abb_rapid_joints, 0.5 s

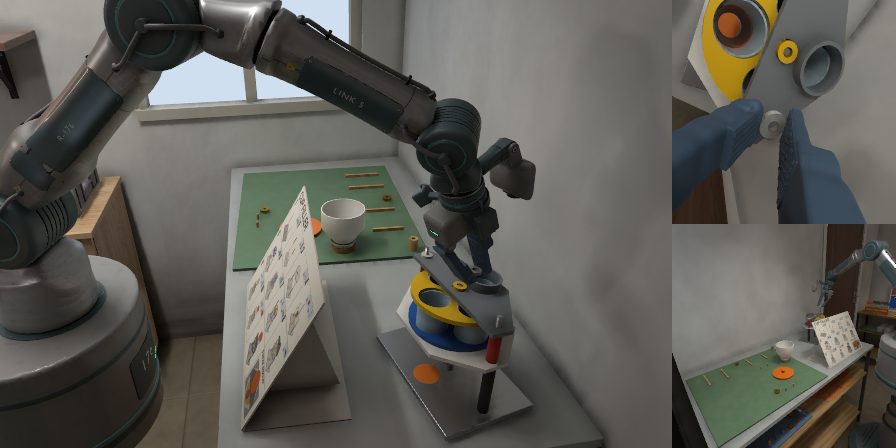R joints 15 39 78 20 47 40, 736 -131 289, 35 16 -92, 85 36 38, 19. Torso joints 243. Base. Camera 424 -748 733, 12 86 -49, 99 -15 -1
MoveAbsJ [15.5,39.4,78.1,20.1,46.5,39.8], vmax, fine, tool0;
g_MoveTo 18.6;
Set_torso [243.4];
Set_base [0.0,0.0,0.0];

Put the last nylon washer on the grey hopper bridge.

MoveAbsJ [17.5,46.1,72.8,17.7,42.0,48.0], vmax, fine, tool0;
g_MoveTo 14.0;
Set_base [0.2,-0.3,0.0];
